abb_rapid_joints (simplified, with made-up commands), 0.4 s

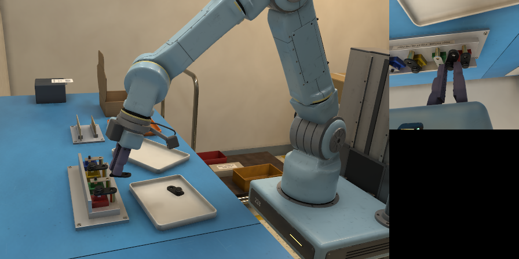R joints -17 25 -17 109 10 33 -29, 588 43 83, 34 5 -94, -14 99 0, 12. Torso joints 488. Camera 701 733 419, -35 -87 -34, -93 35 5
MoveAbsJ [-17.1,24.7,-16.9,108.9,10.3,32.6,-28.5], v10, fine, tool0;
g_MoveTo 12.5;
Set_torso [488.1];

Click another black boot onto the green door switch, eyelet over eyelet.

MoveAbsJ [1.6,29.0,-1.0,100.2,10.6,42.4,-64.8], v200, fine, tool0;
g_MoveTo 8.9;
